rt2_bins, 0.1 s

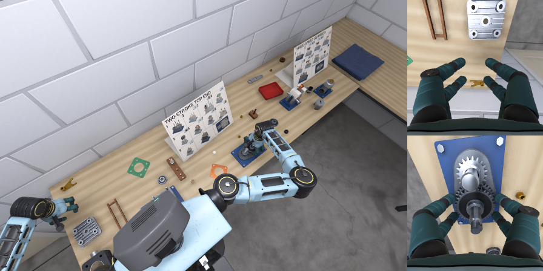R 192 -596 62, 0 -1 -100, 100 -8 0, 62, tips 19 -39 131, 19 39 131, -19 39 131, -19 -39 131. L 418 321 172, 8 0 -100, -5 100 0, 31, tips 18 24 131, 19 -23 131, -19 -24 131, -19 24 131. Base. Camera 19 -59 1068, 35 -31 -88, -60 -80 4

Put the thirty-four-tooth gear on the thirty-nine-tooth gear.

0 128 128 136 128 128 128 173 128 136 127 128 116 126 128 116 126 128 140 126 149 133 124 129 120 128 183 128 128 128 128 128 128 128 128 128 128 128 128 128 128 128
